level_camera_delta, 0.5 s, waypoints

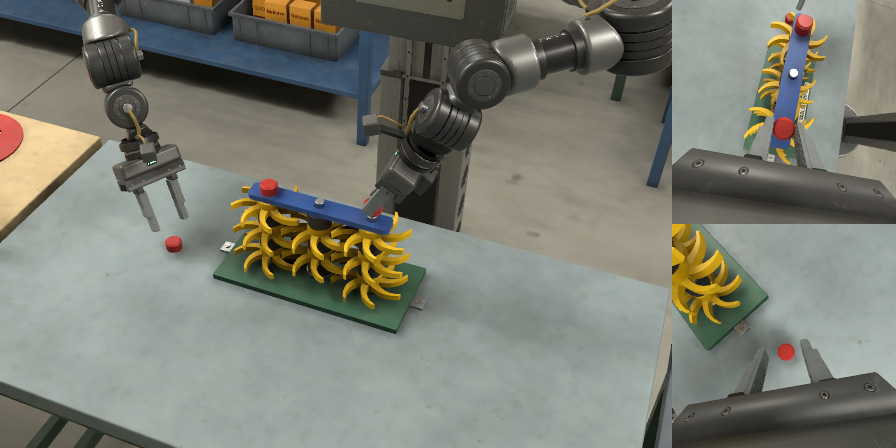R -289 1013 1194, 31 87 -39, -79 0 -61, 46. L 68 881 1084, -46 87 19, 38 0 93, 29. Base. Camera 1932, 1 65 76, 100 -1 0

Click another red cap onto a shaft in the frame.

R501525500 L500514502500500500472 B500500500
